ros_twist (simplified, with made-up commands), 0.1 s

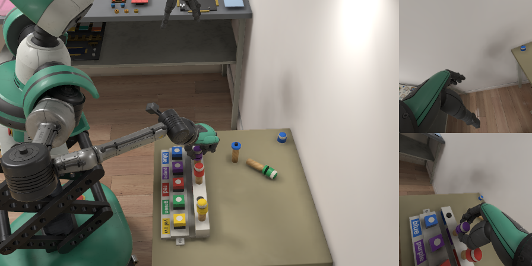R 399 -388 91, 1 9 -100, 94 34 4, 18, tips 15 29 124, 25 63 125, 7 62 124, -10 42 56, -22 42 51. L 511 -14 288, 0 0 -100, -100 0 0, 96, tips 15 12 123, 21 -106 124, 4 -106 125, -13 -107 122, -28 -104 102. Base. Camera 27 -1178 960, 32 67 -67, 91 -42 1

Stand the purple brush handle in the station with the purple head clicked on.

right_twist: {linear: {x: 0.005, y: 0.001, z: -0.001}, angular: {x: 0.00, y: 0.01, z: 0.03}}
right_gripper: {position: 0.003}
right_thumb: {thumb_x: 0.000, thumb_y: 0.000, thumb_z: 0.000}
right_index: {index_x: 0.000, index_y: 0.000, index_z: 0.000}
right_middle: {middle_x: 0.000, middle_y: 0.000, middle_z: 0.000}
right_ring: {ring_x: 0.000, ring_y: 0.000, ring_z: 0.000}
right_little: {little_x: 0.000, little_y: 0.000, little_z: 0.000}
left_twist: {linear: {x: 0.000, y: 0.000, z: 0.000}, angular: {x: 0.00, y: 0.00, z: 0.00}}
left_gripper: {position: 0.096}
left_thumb: {thumb_x: 0.000, thumb_y: 0.000, thumb_z: 0.000}
left_index: {index_x: 0.000, index_y: 0.000, index_z: 0.000}
left_middle: {middle_x: 0.000, middle_y: 0.000, middle_z: 0.000}
left_ring: {ring_x: 0.000, ring_y: 0.000, ring_z: 0.000}
left_little: {little_x: 0.000, little_y: 0.000, little_z: 0.000}
cmd_vel: {linear: {x: 0.000, y: 0.000}, angular: {z: 0.00}}
